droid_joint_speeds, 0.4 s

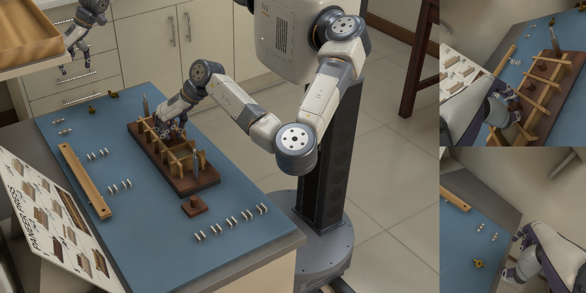R joints 105 69 -109 94 76 -51 32, 610 -406 975, 0 0 -100, 100 0 0, 40, tips 16 9 124, 15 85 125, 6 44 74, -10 40 66, -21 39 59. L joints 63 30 -74 120 40 -80 54, 479 3 909, 2 0 -100, -87 50 -1, 13, tips 16 -30 124, 24 -59 126, 7 -58 125, -10 -42 57, -22 -41 52. Torso joints 670. Base. Camera 951 1096 1758, -39 -69 -60, -86 52 -3

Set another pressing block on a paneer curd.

[0.01, 0.00, 0.00, 0.00, 0.00, -0.01, 0.00, 0.58, 0.000, 0.000, 0.000, 0.000, 0.000, 0.000, 0.000, 0.000, 0.000, 0.000, 0.000, 0.000, 0.000, 0.000, 0.000, 0.01, 0.02, -0.01, 0.00, 0.02, 0.05, 0.01, 1.00, -0.003, 0.015, 0.004, 0.002, -0.006, 0.002, 0.001, -0.007, 0.003, 0.000, 0.000, 0.000, 0.000, 0.000, 0.000, -0.003, 0.000, 0.000, 0.000]
